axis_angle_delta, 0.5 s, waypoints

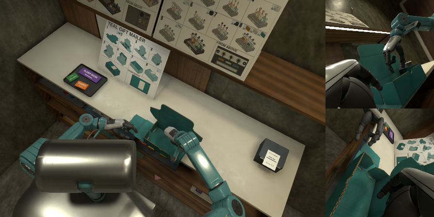R 481 -16 886, 21 -8 -98, 33 94 -1, 29, tips 15 17 125, 15 77 126, 6 43 74. L 409 178 853, 19 -72 -66, -59 46 -67, 27, tips 15 -17 125, 15 -76 126, 6 -43 74. Base. Camera 17 -193 1945, 47 25 -85, 53 -84 5

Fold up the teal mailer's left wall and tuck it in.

right position: 0.1 0.7 -6.8; rotation: -0.25 -0.55 -0.80 1.5; gripper: 2.9; thumb: 0.0 0.0 0.0; index: 0.0 0.0 0.0; middle: 0.0 0.0 0.0
left position: -1.8 1.8 -4.5; rotation: 0.52 -0.82 -0.25 25.0; gripper: 2.8; thumb: 0.0 0.0 0.0; index: 0.0 0.0 0.0; middle: 0.0 0.0 0.0
base: 0.0 0.0 0.0
